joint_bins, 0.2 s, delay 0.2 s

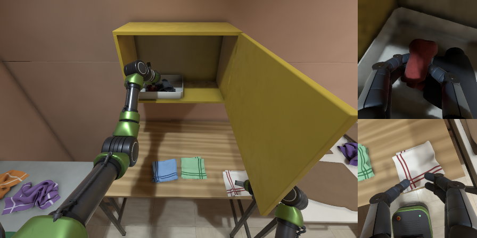R joints 19 -3 121 51 -95 81, 526 -256 868, 53 3 -85, -10 -99 -9, 29, tips 0 -24 145, 12 22 146, -12 22 146. L joints 5 62 64 29 -75 95, 903 266 1164, 66 26 -71, 36 -93 -1, 18, tips 0 16 145, 12 -19 147, -12 -18 146. Torso joints 558. Base. Head 7 39. Camera 120 11 1575, 77 10 -63, 13 -99 0

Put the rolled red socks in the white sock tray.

128 128 128 128 128 128 59 128 128 128 128 128 128 128 128 128 128 129 126 132 126 123 30 128 128 128 128 128 128 128 128 128 128 128 128 128 128 128
